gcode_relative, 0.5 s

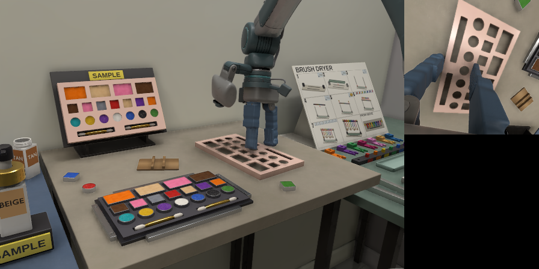R 433 -380 30, -10 22 -97, 34 92 17, 55. Base. Camera 132 315 291, 51 -80 -31, -84 -55 2

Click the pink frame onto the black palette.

G91 G1 X0.4 Y13.3 Z11.8 A0.2 B0.0 C-4.0 S55.4
